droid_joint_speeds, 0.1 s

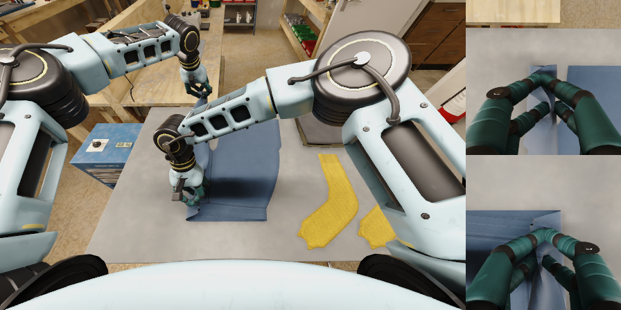R joints 111 -11 -114 89 -50 65 173, 292 120 206, -26 -1 -97, -1 100 0, 0, tips 19 -3 132, 19 7 133, -19 4 131, -19 -13 130. L joints 106 16 -110 57 99 -70 130, 670 129 308, 34 0 -94, 0 -100 0, 0, tips 19 2 131, 19 -7 133, -19 2 128, -19 19 130. Torso joints 694. Base. Head 0 55. Camera 126 2 662, 57 0 -82, 0 -100 0

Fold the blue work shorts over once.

[-0.01, -0.02, 0.00, -0.02, 0.00, 0.01, 0.00, 1.00, 0.000, 0.000, 0.000, 0.000, 0.000, 0.000, 0.000, 0.000, 0.000, 0.000, 0.000, 0.000, 0.00, 0.01, 0.00, 0.00, 0.00, 0.00, -0.01, 1.00, 0.000, 0.000, 0.000, 0.000, 0.000, 0.000, 0.000, 0.000, 0.000, 0.000, 0.000, 0.000, 0.000, 0.040, -0.276, -0.01, 0.00, 0.00]
